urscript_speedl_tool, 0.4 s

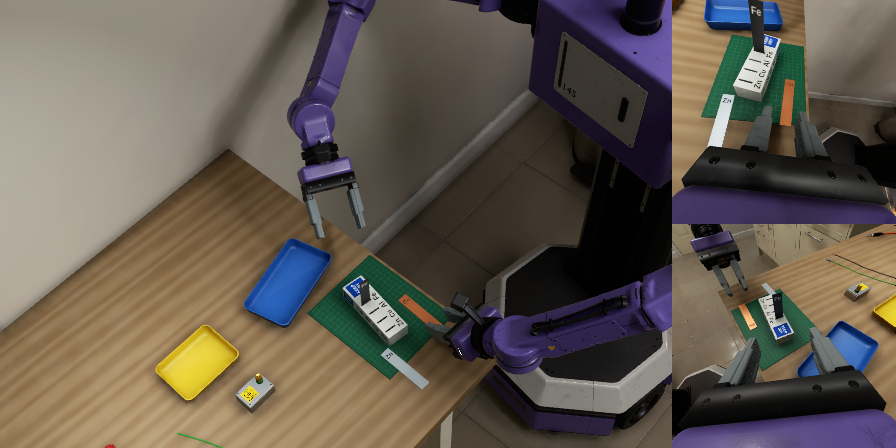R -103 1421 1022, 22 56 -80, -93 -12 -34, 70. L 76 1495 853, -53 62 57, 74 1 68, 34. Camera 1547, -6 81 59, 100 8 0

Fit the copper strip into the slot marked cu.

speedl(in_tool([-0.045, 0.023, 0.113, 0.54, -0.14, -0.15]), a=5) # right
rq_move(74) # right
speedl(in_tool([-0.004, 0.010, 0.002, 0.01, 0.02, 0.00]), a=5) # left
rq_move(163) # left
